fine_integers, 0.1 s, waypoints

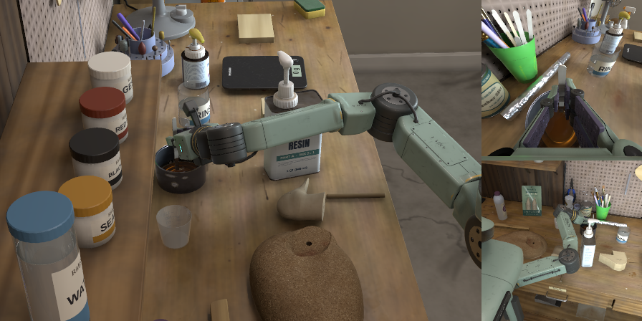R 814 -398 991, 42 -77 -48, -88 -48 1, 8. Base. Camera 761 1035 1980, -5 -81 -59, -100 6 0
81389,-39751,99081,20050,-11803,11799,805,0,0,0

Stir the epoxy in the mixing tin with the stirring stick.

82182,-38414,99083,20156,-11812,11821,5,29,29,-1
